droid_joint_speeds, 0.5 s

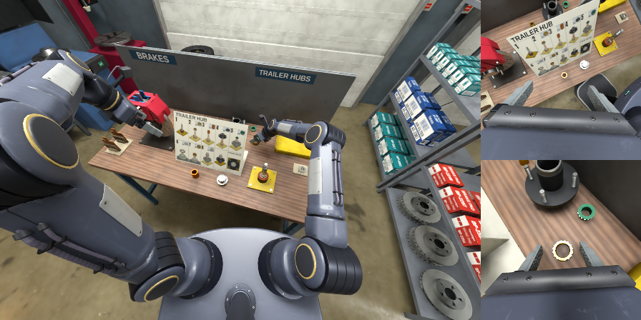R joints 5 73 7 56 -1 26 130, 725 -97 46, 43 38 -82, 67 -75 0, 74. L joints -51 19 -83 87 26 75 99, 464 313 398, 28 -30 -91, -72 -69 0, 110. Torso joints 557. Base. Head 0 55. Camera 46 1 780, 57 0 -82, 0 -100 0

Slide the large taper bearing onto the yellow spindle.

[0.05, 0.11, 0.05, -0.10, -0.02, 0.00, -0.04, 0.39, 0.00, 0.00, 0.00, 0.00, 0.00, 0.00, 0.00, 0.00, -0.001, 0.000, 0.000, 0.000, 0.00, 0.00]
